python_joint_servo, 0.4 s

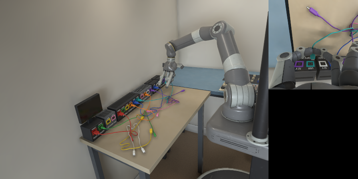R joints 61 45 50 82 -50 78 -129, 617 -278 59, 6 11 -99, -13 99 11, 0, tips 0 -13 159, 30 124 158, 0 6 162, -30 126 156. Torso joints 606. Base. Camera -143 940 653, 63 -67 -40, -76 -64 -13
arm.servo_j([1.065, 0.790, 0.866, 1.438, -0.875, 1.370, -2.257])
arm.gripper.move(0.000)
arm.move_thumb(0.000, -0.013, 0.159)
arm.move_index(0.030, 0.124, 0.158)
arm.move_middle(0.000, 0.006, 0.162)
arm.move_ring(-0.030, 0.126, 0.156)
torso.move(0.606)
base.move(0.000, 0.000, 0.000)

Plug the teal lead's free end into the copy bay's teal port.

arm.servo_j([1.027, 0.792, 0.841, 1.434, -0.890, 1.311, -2.162])
arm.move_thumb(0.000, -0.004, 0.153)
arm.move_index(0.030, 0.128, 0.154)
arm.move_middle(0.000, -0.009, 0.152)
arm.move_ring(-0.030, 0.126, 0.155)
